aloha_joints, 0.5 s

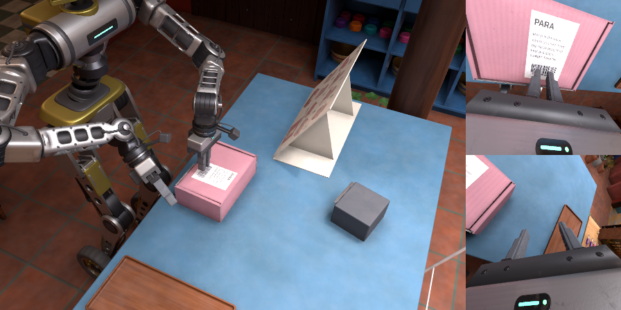R joints 92 59 -115 125 28 -65 32, 488 -237 156, 72 -7 -70, 56 -53 63, 60. L joints 61 3 -67 75 59 -94 64, 465 -47 98, 1 -11 -99, 2 -99 11, 13. Torso joints 429. Base. Camera 979 -786 1023, -35 62 -70, 86 50 1
[1.072, 0.057, -1.174, 1.300, 1.029, -1.649, 1.119, 0.11, 1.611, 1.024, -2.004, 2.184, 0.486, -1.139, 0.555, 0.55, 0.429, 0.000, 0.000, 0.000]

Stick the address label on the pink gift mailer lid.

[1.076, 0.356, -1.094, 1.690, 1.093, -1.759, 1.172, 0.64, 1.612, 1.027, -2.004, 2.186, 0.487, -1.139, 0.553, 0.55, 0.429, 0.000, 0.000, 0.000]
